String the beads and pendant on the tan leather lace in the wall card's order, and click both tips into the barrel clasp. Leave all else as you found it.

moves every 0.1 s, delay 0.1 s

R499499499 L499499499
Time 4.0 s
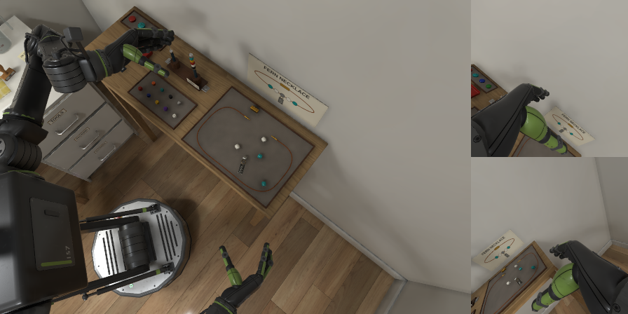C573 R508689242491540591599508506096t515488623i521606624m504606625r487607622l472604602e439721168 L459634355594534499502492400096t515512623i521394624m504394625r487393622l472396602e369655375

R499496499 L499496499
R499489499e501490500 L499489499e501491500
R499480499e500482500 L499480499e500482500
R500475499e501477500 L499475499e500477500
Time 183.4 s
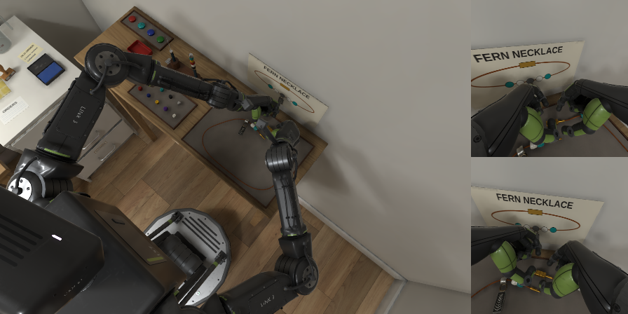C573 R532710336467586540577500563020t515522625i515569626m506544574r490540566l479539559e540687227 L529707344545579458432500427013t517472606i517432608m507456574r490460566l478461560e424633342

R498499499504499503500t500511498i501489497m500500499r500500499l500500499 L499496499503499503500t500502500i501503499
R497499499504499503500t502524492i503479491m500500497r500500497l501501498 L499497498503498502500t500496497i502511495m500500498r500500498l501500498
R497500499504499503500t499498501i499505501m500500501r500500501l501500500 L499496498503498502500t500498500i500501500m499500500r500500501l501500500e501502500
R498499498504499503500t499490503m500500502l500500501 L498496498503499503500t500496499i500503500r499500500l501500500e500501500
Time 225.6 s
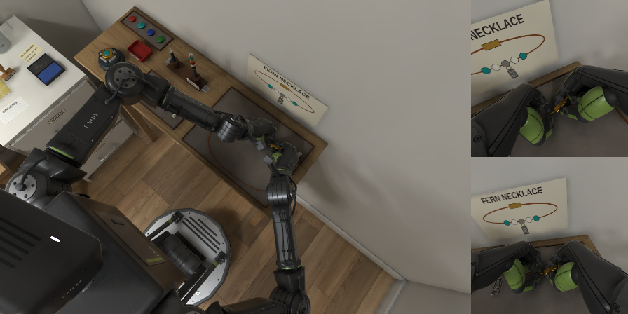C573 R532717324460570559582500557000t506544620i517560626m507546563r490543556l478542551e537698206 L529721330527593476433500425000t516461606i519448608m507455563r490457556l478458551e430648341

R499504502499495500500t518534480 L496498503502505502500
L497498503
hold
Lt505478485i505521483m500500499
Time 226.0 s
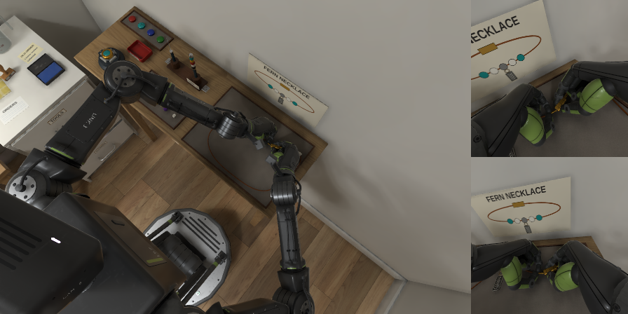C573 R532718324457571556579500562000t507544621i517560626m507546563r490543556l478542551e539696207 L528721331523594476429499429000t516461606i519448608m507455563r490457556l478458551e430647341

Lt504482488i504518486r500499499l501499499
Rt518534479i509453470 Lt503486492i503514490m500500498r500499498l500499499
Lt503489494i502512492r500499499
Lm499500500
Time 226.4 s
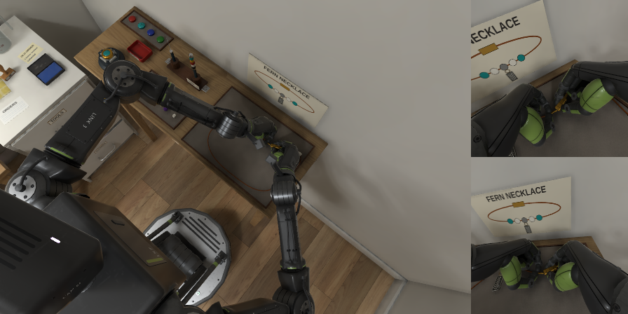C573 R532718324457571556579500562000t507544621i517560626m507546563r490543556l478542551e539696207 L528720331523594476429499429000t516461606i519448608m507455562r490456555l478458550e430646341

Lm500500501r500500501l501501501
L499500501
hold
hold
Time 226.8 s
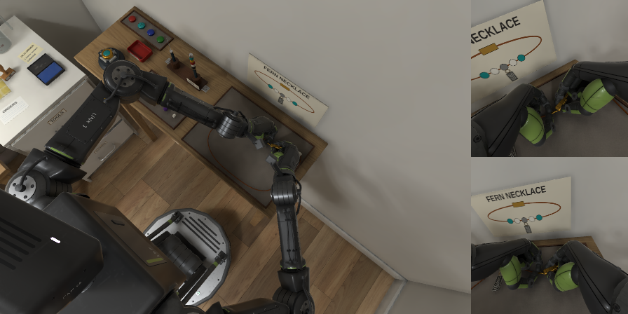C573 R532718324457571556579500562000t507544621i517560627m507546563r490543556l478542551e539696207 L528721331523594476429499429000t516461606i520448609m507455562r490456555l478458550e430647341

hold
hold
Rt519534479i510453470
hold
